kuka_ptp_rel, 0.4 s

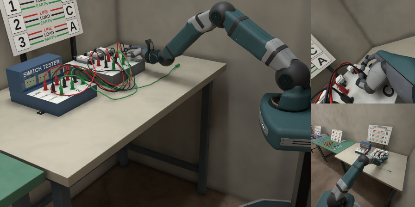R joints 35 54 82 -37 83, 739 -430 77, 98 4 -19, 5 -100 0, 2, tips 19 33 107, 23 55 107, 7 46 63. Torso joints 477. Base. Camera 374 1338 667, 11 -90 -43, -99 -12 -1

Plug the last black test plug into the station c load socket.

PTP_REL {A1 -0.01, A2 -0.09, A3 0.11, A4 -0.05, A5 -0.01}
GRIP(0.0)
SET_thumb({thumb_x 1.2, thumb_y 5.4, thumb_z -3.4})
SET_index({index_x 1.1, index_y -3.9, index_z -3.6})
